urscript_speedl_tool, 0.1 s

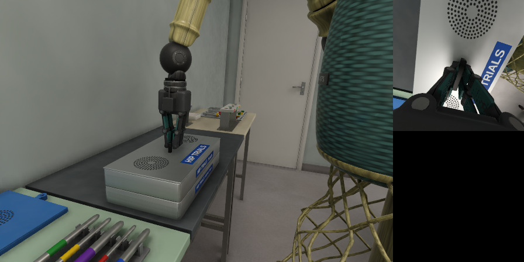R -59 197 636, -1 100 -1, 95 1 -32, 12. Base. Camera 320, 1 25 97, 100 -4 0

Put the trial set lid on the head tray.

speedl(in_tool([-0.001, -0.001, 0.008, 0.00, 0.00, 0.00]), a=5)
rq_move(197)
set_base([0.000, 0.000, 0.00])
